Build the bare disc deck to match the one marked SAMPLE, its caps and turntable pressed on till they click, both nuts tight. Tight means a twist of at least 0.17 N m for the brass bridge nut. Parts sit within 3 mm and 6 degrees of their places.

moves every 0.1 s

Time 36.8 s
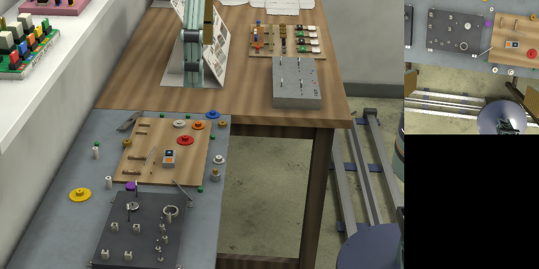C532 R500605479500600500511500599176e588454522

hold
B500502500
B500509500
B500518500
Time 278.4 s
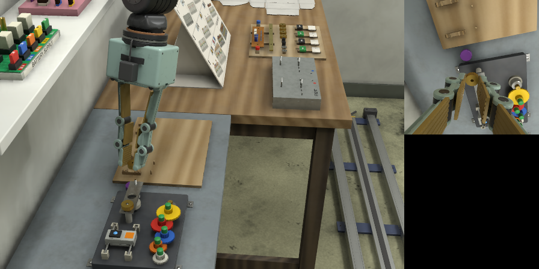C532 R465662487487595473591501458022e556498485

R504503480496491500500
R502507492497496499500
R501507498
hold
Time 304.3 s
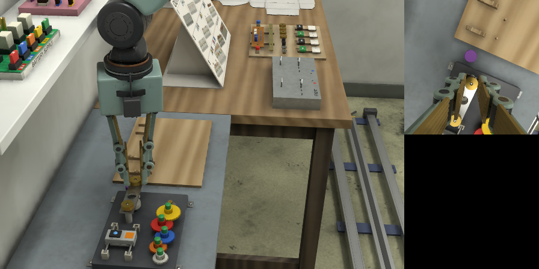C532 R466669484498600501599502516022e549500470

R500500499498541501500
R500500499498541501500
R500500499498541501500
R500499499499541500500
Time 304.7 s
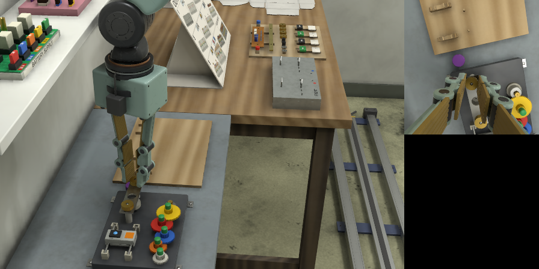C532 R466669484497600501585503448022e549500470

R500499499499541500500
R500499499499541500500
R500499499498540500500
R500499499498537501500
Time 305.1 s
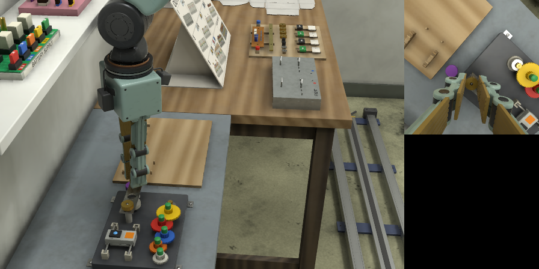C532 R466669484498600501546502411022e549500470

R500499499498531501500
R500499499499522500500
R499499499499510499500
hold
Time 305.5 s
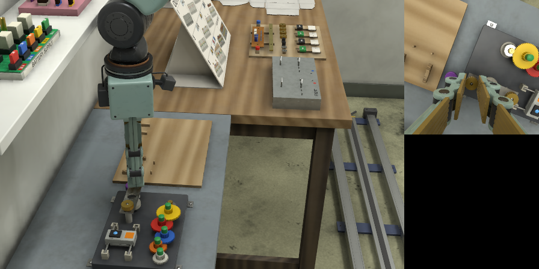C532 R466669484498600501514501401022e549500470

hold
R500500500500500500500
hold
hold
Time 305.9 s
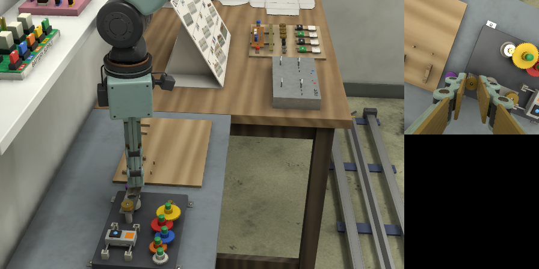C532 R466669484498600501514501401022e549500470

hold
R500500499500489501510
R500500499500477501500
R500500499501468500500
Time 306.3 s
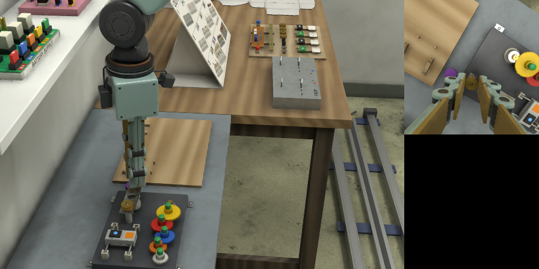C532 R466669484497600500535501406030e549499470

R500499500501461499500
R500500500501459500500
R500500501501459500500
R500500500501459500500
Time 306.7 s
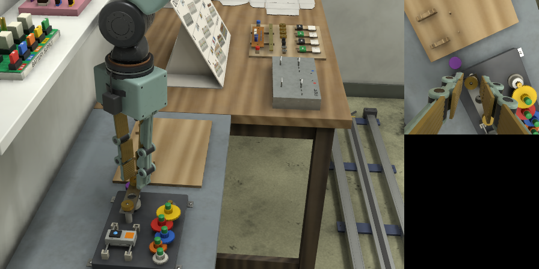C532 R466669484497600500583502444032e549499470

R499500500501459500500
R500500500501459500500
R500500500501459500500
R500500500501459500500
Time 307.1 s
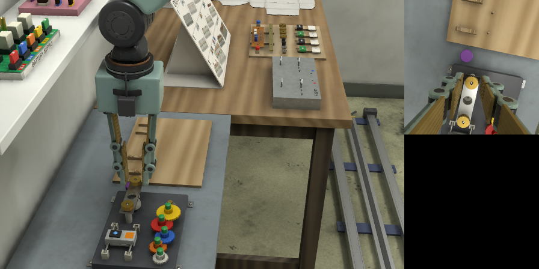C532 R466669484497600500600503495032e549499470

R500500500502459500500
R500500500502459500500
R500500500501459500500
R500500500501459499500
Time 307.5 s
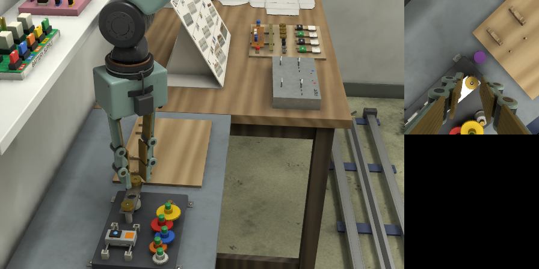C532 R466669484497600500579502561032e549499470

R500500500501459500500
R500500500501459500500
R500500500501459500500
R500500500501459500500
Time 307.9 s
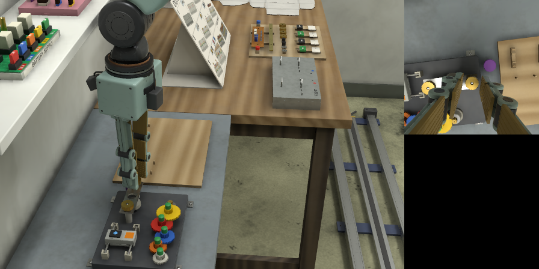C532 R466669484497600500528501596032e549499470

R500500500501459500500
R500500500501460500500
R500500500501459500500
R500500500502459500500
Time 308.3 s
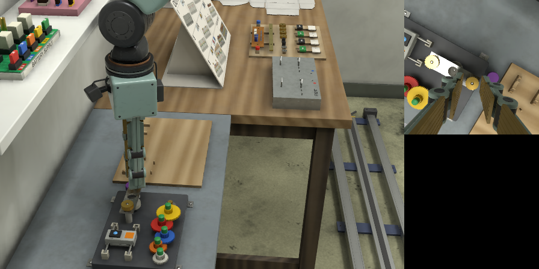C532 R466669484497600500467499594032e549499470

R500500500502459500500
R500500500501459500500
R500500500501459500500
R500500500501459500500
